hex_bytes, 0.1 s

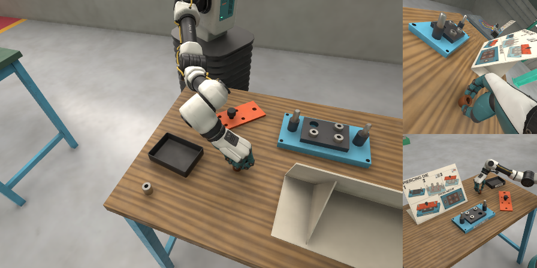R 68 604 426, 3 100 -2, 93 -4 -36, 21, tips 16 27 124, 24 64 125, 6 63 125, -10 43 56, -22 41 51. Base. Camera 637, -5 74 67, 100 7 0

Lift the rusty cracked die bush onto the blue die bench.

8008017F3800800800C0F8017F1801803828801800827801800800800800800800800800800
